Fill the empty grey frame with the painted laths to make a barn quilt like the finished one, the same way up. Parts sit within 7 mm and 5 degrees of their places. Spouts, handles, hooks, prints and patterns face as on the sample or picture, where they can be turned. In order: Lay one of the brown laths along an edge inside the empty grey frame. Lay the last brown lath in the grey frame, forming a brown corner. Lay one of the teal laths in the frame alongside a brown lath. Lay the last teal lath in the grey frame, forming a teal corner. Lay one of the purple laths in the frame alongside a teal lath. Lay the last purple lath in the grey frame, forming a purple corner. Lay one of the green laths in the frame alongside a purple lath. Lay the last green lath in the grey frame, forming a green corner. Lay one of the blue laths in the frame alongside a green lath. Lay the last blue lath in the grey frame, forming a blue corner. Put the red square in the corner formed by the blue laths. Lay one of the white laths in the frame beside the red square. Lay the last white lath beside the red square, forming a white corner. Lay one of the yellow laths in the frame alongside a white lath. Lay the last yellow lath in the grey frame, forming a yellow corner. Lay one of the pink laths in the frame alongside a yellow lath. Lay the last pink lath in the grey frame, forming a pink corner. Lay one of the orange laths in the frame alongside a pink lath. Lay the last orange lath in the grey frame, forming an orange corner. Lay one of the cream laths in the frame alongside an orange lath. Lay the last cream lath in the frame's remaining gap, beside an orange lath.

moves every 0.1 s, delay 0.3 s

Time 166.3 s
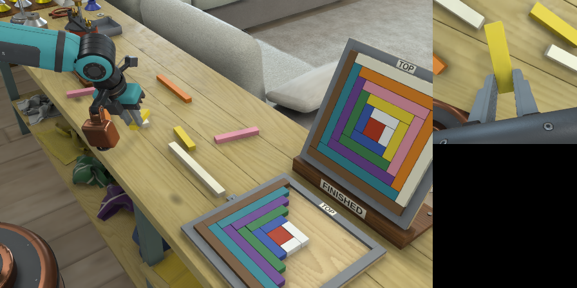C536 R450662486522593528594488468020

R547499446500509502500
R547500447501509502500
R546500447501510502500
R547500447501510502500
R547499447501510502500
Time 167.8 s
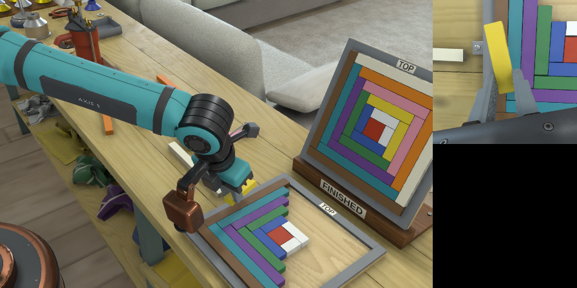C536 R509662419522594524575499434020

R540506454502509501500
R534507461502509501500
R527509469501508501500
R518508479501507500500
R511507487501505500500
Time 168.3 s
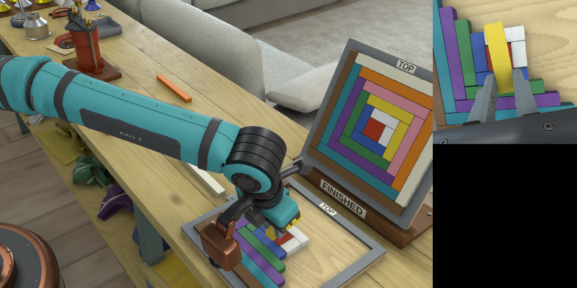C536 R530665396523594524564504423020

R504503494501503500500
R501501498
hold
hold
hold
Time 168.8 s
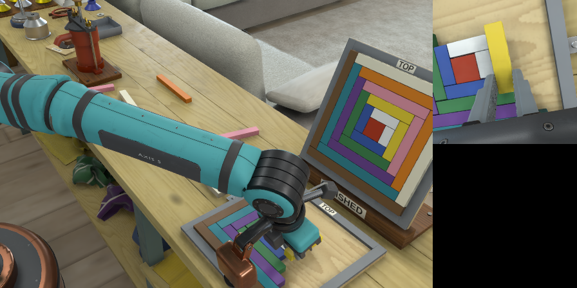C536 R536668390524594524558506419020

hold
hold
R498497501
R498497502
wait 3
R498505500501500500500
R498511499502500501500
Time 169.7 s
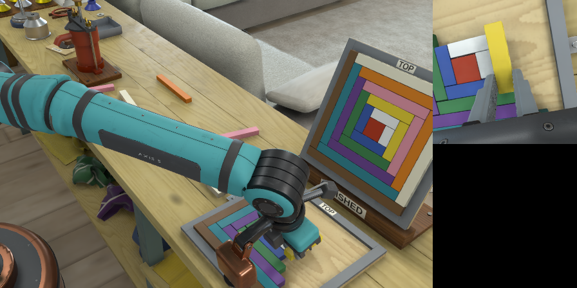C536 R535668390524594524558506419020

R497515500
R496513500
R495508501
R495504501
R497501501
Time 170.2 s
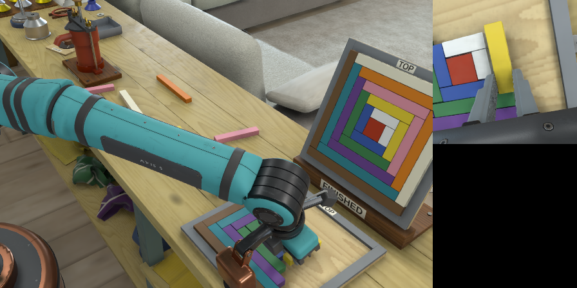C536 R535673390523594526558508419020

hold
hold
R499498500500500500522
hold
hold
hold
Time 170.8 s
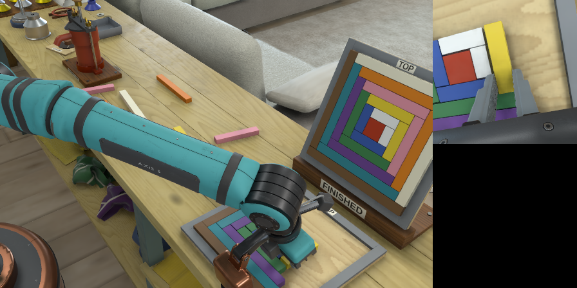C536 R534674390523594526558508419020

R498498502
R495498506
R492498510
R492498509
hold
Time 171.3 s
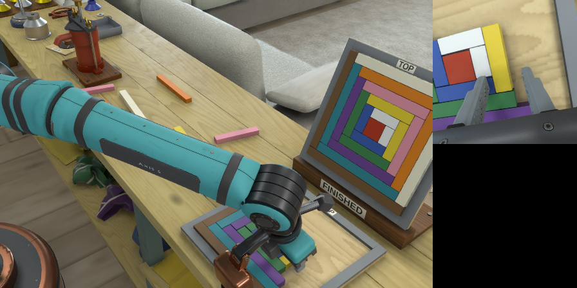C536 R534674390523594526558508419042

hold
hold
R500496499
R501493497
R501488497
R500483499500499500500
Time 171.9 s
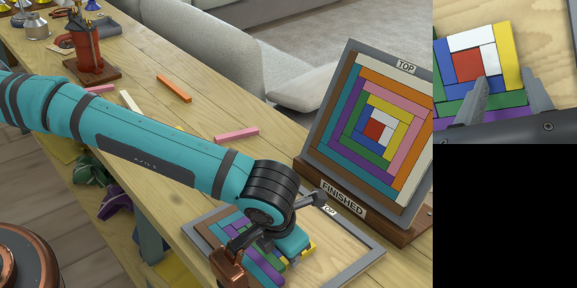C536 R532674393523594526558508419042

R496478507499496500500
R490477516498492501500
R483480529497487501500
R477484539497483502500
R472490550496481502500
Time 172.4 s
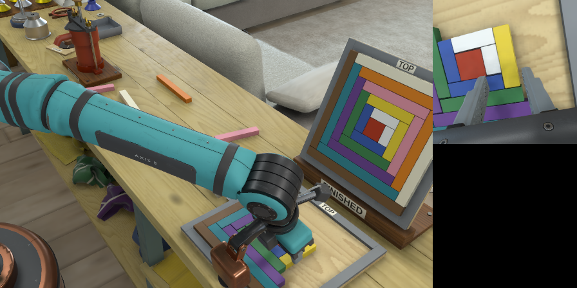C536 R532668393522594526560508421042

R469493556496480503500
R467495559496480502500
R467497558496480502500
R467499558496480502500
R467499559495480502500
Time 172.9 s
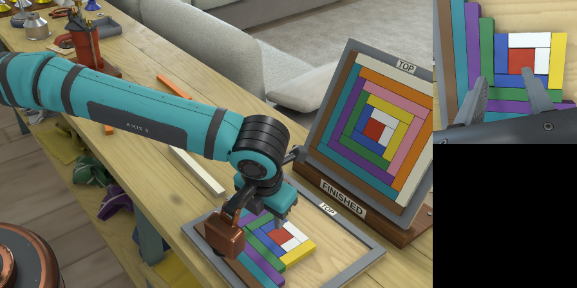C536 R522663412512596525578506438042

R467499559495480501500
R467498559495480501500
R467498558496480501500
R468498558496480501500
R468499558496480500500
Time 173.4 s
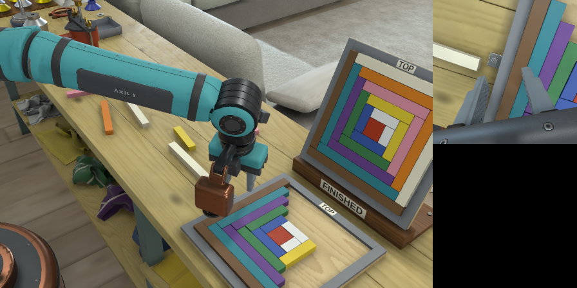C536 R509664435504598521592504461042

R468499558495480499500
R468499558495480499500
R468501558495480499500
R468503558496480499500
R468505558496480499500
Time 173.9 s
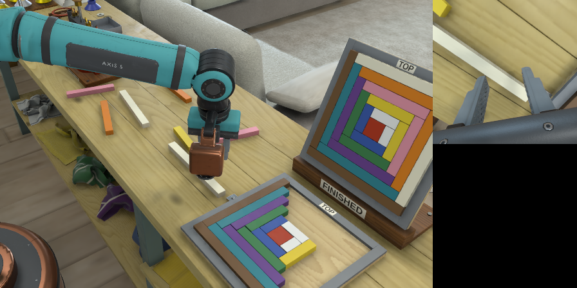C536 R496664460498599514599503490042

R470508556496481498500
R473510552496481498500
R477513543497481498500
R481514534497482498500
R487515523498485498500
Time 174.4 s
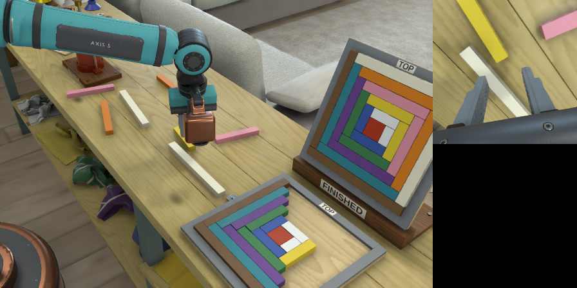C536 R481666487497600505597501523042

R491513515498489498500
R495508507
hold
hold
hold
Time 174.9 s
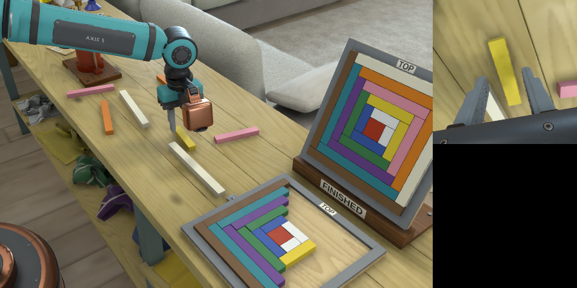C536 R475672499500600500590500544042

hold
hold
R500499500
hold
hold
R499499499
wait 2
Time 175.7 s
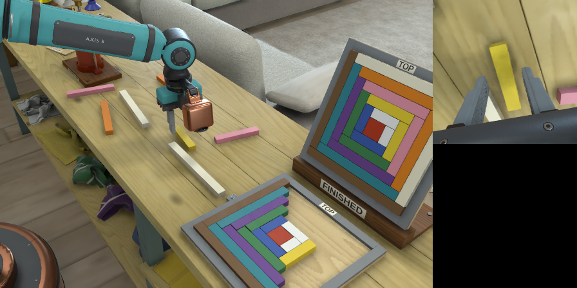C536 R475673500500600500589500545042

hold
R499505501500499500500
R499511501
R499513501
R499510500
R499505500
hold
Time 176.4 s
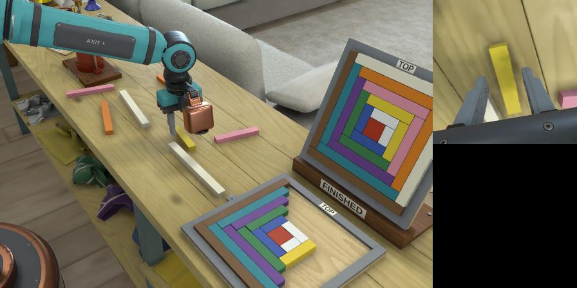C536 R475676500500600500589500546042

hold
hold
R499499500500500500460
R499499500500500500460
R499499500500500500460
hold
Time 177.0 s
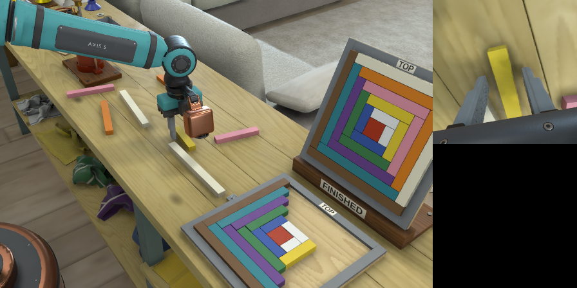C536 R475678500500600500589500546042

R499497500
R499489500
R500479499
R504470494
R509468486499499501500
